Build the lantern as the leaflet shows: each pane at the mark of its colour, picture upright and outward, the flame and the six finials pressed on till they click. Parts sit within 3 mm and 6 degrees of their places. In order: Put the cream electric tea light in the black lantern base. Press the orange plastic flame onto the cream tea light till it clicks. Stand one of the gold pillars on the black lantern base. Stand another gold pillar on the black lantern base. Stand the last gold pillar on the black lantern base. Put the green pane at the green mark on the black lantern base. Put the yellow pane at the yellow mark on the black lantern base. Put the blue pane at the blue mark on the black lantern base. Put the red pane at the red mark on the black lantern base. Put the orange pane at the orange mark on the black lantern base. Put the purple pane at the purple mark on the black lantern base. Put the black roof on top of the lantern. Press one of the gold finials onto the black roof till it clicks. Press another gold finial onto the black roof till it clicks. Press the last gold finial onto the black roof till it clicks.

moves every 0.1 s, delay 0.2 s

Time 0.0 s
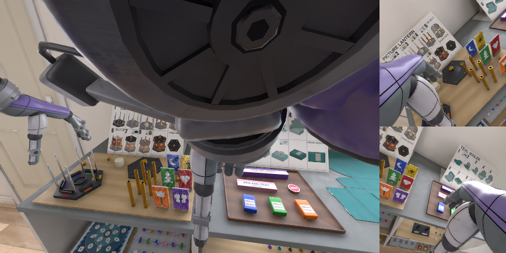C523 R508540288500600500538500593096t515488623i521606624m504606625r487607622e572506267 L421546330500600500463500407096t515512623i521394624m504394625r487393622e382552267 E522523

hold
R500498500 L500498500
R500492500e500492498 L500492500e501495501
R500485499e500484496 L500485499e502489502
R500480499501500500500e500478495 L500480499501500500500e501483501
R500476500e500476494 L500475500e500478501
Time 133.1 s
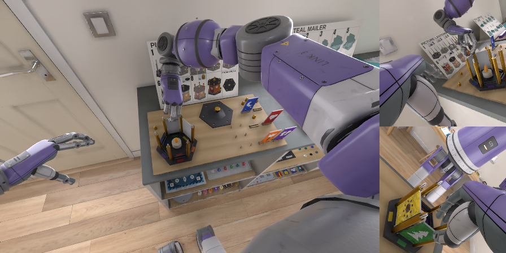C555 R483608340477596486524491403022t515528624i524565626m506565625r490540566e534539324 L422599292538588527466540415096t515512623i521394624m504394625r487393622e416590195 E479555

R500508500
hold
hold
R500500500
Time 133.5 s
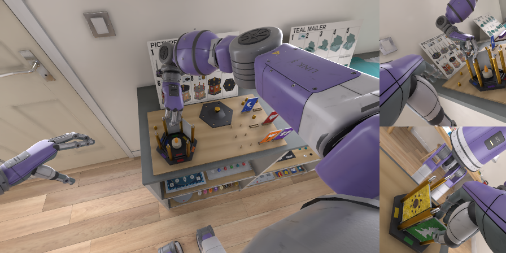C555 R483612340477596486523492403022t515528624i524565626m506565625r490540566e533541323 L422599292538588527466540415096t515512623i521394624m504394625r487393622e416590195 E479555

Rt500502500i500497500m500497500
Rt500505500i500494500m500495500
Rm500495500
Rt500504500i500494500m500495500
Rt500504500i500494500m500495500
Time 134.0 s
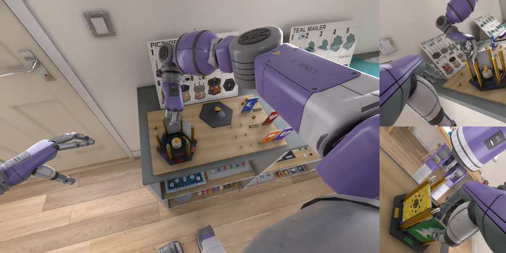C555 R483612340477596486523492403014t515532624i524561626m506561625r490540566e533541323 L422599292538588527466540415096t515512623i521394624m504394625r487393622e416590195 E479555

Rt500504500i500494500m500495500
Rt500504500i500494500m500495500
Rt500504500i500495500m500495500
Rt500502500i499498499m500495500
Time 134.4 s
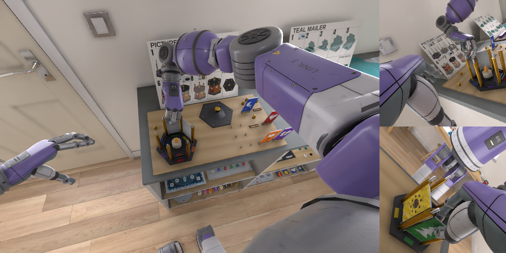C555 R483612340477596486523492403004t515536624i524555626m506556625r490540566e533541323 L422599292538588527466540415096t515512623i521394624m504394625r487393622e416590195 E479555

Rt500505498i498496498m500498498
Rt501512496i498494497m499496497r500500497
Rt502517494i498492497m499495496
Rt502515494r500500497
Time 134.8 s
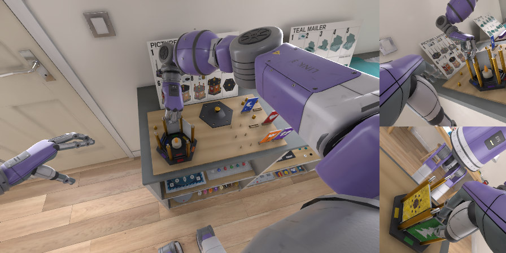C555 R483612340477596486523492403001t515537624i523552625m506553625r490540565e533541323 L422599292538588527466540415096t515512623i521394624m504394625r487393622e416590195 E479555

Rt502515494i498492497m500493497r500500497
R500499499i498491497
Rt501515495r500500497
R500498499
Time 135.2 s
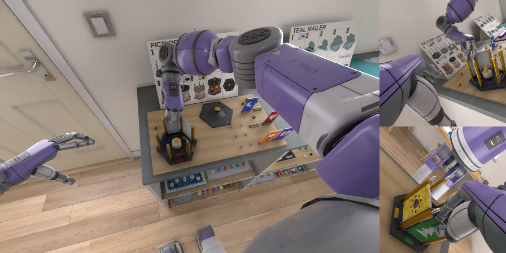C555 R483612340477596486523492403000t515538624i524552626m507553625r490540561e533541323 L422599292538588527466540415096t515512623i521394624m504394625r487393622e416590195 E479555

Rr500501497
R500499500
hold
Ri498492497r500501498
